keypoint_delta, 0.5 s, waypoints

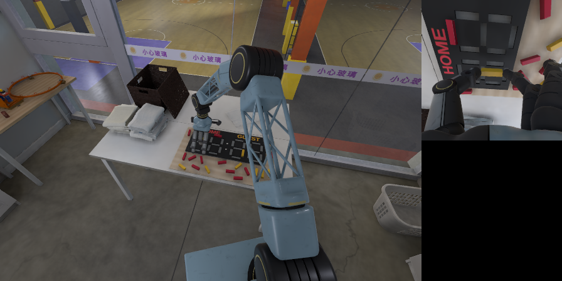R -44 845 811, -1 100 0, -21 0 -98, 46, tips 0 -35 176, 30 111 168, 0 34 178, -30 111 168. Camera 929, 0 73 68, 100 0 0

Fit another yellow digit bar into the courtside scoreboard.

R643504514500499485504499513t500504499i500500500m500494499r500500500
